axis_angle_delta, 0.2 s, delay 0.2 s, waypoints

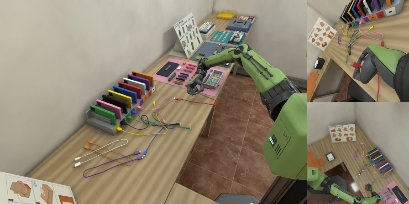R 322 -497 94, -26 91 -32, 89 11 -44, 4, tips 19 33 107, 19 59 108, 7 45 63, -10 44 56. Base. Camera 475 444 789, 9 -77 -63, -100 -9 -2

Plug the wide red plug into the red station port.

position: 0.2 -0.1 0.0; rotation: -0.72 -0.42 -0.55 0.4; gripper: 0.0; thumb: 0.0 0.8 -0.4; index: 0.1 -1.0 -0.6; middle: 0.0 0.0 0.0; ring: 0.0 0.0 0.0
base: 0.0 0.0 0.0
